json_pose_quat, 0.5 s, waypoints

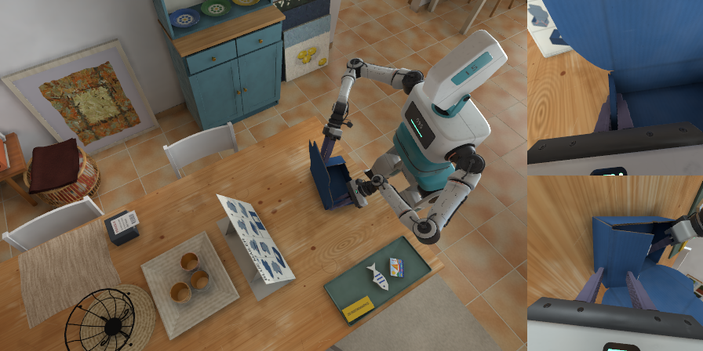R 497 -96 94, 39 57 -73, 1 78 62, 53. L 525 139 21, 78 1 -62, 1 -100 0, 9. Base. Camera 976 693 1429, -10 -49 -86, -97 22 -1
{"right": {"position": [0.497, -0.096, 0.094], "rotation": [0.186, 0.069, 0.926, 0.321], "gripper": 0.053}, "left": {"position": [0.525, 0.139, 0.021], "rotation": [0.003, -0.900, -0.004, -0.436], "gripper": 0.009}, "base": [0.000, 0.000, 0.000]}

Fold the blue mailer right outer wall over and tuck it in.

{"right": {"position": [0.522, -0.085, 0.062], "rotation": [0.261, 0.034, 0.961, 0.084], "gripper": 0.044}, "left": {"position": [0.524, 0.137, 0.022], "rotation": [-0.002, -0.899, 0.003, -0.439], "gripper": 0.000}}
